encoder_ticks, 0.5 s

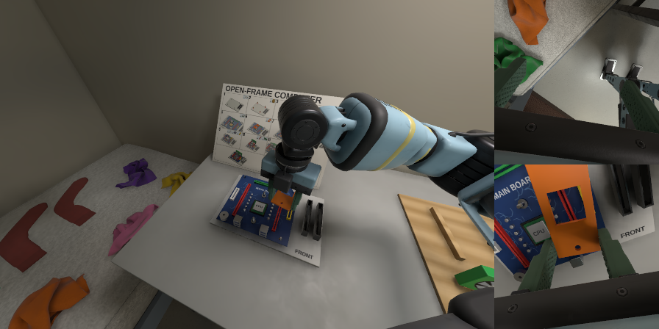R joints 119 38 -77 115 93 -101 119, 453 -145 107, -1 0 -100, -67 -75 1, 49. L joints 126 94 -85 124 -85 98 -150, 358 460 102, -1 0 -100, 0 -100 0, 110. Torso joints 334. Base. Camera 221 -14 442, 74 -13 -66, -17 -99 0
3401,2475,1166,3354,3102,900,3402,49,3480,3122,1080,3458,1081,3160,340,110,334,0,0,2048

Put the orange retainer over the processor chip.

3373,2347,1131,3292,3046,930,3358,43,3479,3122,1078,3458,1080,3158,340,110,335,0,0,2048
